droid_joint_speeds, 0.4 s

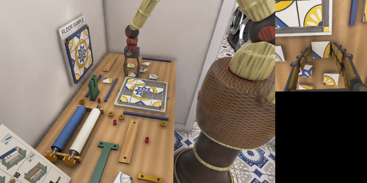R joints 13 42 30 76 0 32 67, 646 -139 27, -1 0 -100, 98 17 -1, 66. Torso joints 366. Base. Camera 283 793 646, 25 -75 -62, -94 -34 3

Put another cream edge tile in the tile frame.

[0.00, 0.04, -0.08, 0.05, 0.00, -0.01, 0.00, 0.66, 0.000, 0.000, 0.000, 0.000]
